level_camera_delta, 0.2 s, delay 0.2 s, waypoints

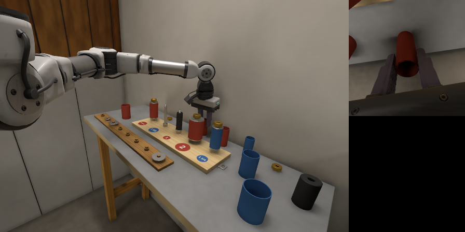R 145 268 648, 13 98 13, -72 0 69, 28. Base. Camera 327, 2 35 94, 100 -4 0

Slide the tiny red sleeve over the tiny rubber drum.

R497466500500487500496 B500500500
